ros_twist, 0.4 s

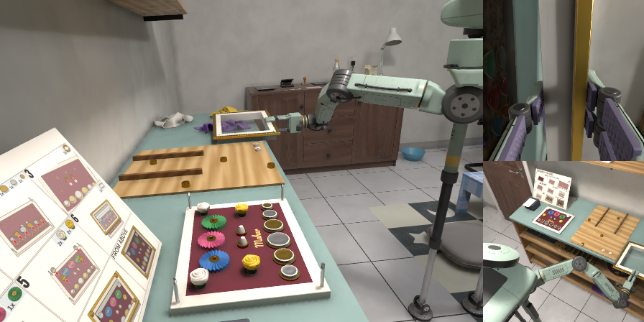R 715 -539 30, 100 -1 0, 0 8 100, 35. Base. Camera 957 854 383, -7 -93 -35, -99 10 -5

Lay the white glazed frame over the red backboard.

twist: {linear: {x: 0.001, y: 0.004, z: 0.091}, angular: {x: 0.10, y: -0.04, z: -0.01}}
gripper: {position: 0.000}
cmd_vel: {linear: {x: 0.000, y: 0.000}, angular: {z: 0.000}}
